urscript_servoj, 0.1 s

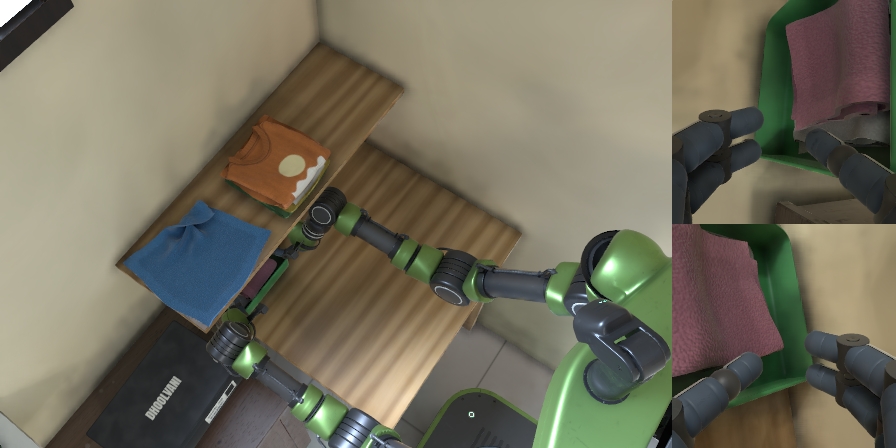R joints -5 39 64 24 -86 -13, 816 -50 898, 75 49 -44, 55 -9 83, 26, tips 0 -22 145, 12 21 146, -12 21 146. L joints 0 35 70 24 -91 -22, 796 108 900, 73 -52 -44, -51 0 -86, 26, tips 0 22 145, 12 -21 146, -12 -22 146. Torso joints 551. Base. Camera 190 400 2493, 28 -34 -90, -81 -58 -4
servoj([-0.0897, 0.6735, 1.1085, 0.4268, -1.4962, -0.2184]) # right
rq_move(202) # right
set_thumb([0.000, -0.022, 0.145]) # right
set_index([0.012, 0.021, 0.146]) # right
set_middle([-0.012, 0.021, 0.146]) # right
servoj([0.0074, 0.6095, 1.2284, 0.4170, -1.5831, -0.3780]) # left
rq_move(201) # left
set_thumb([0.000, 0.022, 0.145]) # left
set_index([0.012, -0.021, 0.146]) # left
set_middle([-0.012, -0.022, 0.146]) # left
set_torso([0.551])
set_base([0.000, 0.000, 0.0000])

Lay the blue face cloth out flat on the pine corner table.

servoj([-0.1110, 0.6391, 1.1582, 0.4511, -1.4362, -0.0948]) # right
set_thumb([0.000, -0.023, 0.145]) # right
set_index([0.012, 0.022, 0.146]) # right
set_middle([-0.012, 0.022, 0.146]) # right
servoj([0.0100, 0.5085, 1.4076, 0.4074, -1.5883, -0.3671]) # left
rq_move(202) # left
set_base([0.000, 0.000, -0.0001])
